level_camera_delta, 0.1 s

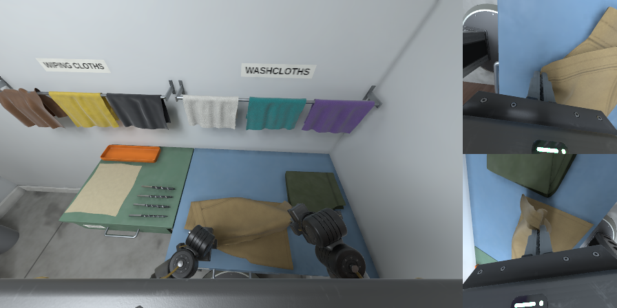R 233 629 202, 2 93 37, 49 32 -81, 3. L -99 805 152, 1 99 11, 5 -11 99, 3. Base. Head 0 50. Camera 1620, 0 77 64, 100 0 0

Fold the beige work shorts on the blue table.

R500500500500500500501 L500502504500500500497 B500500500
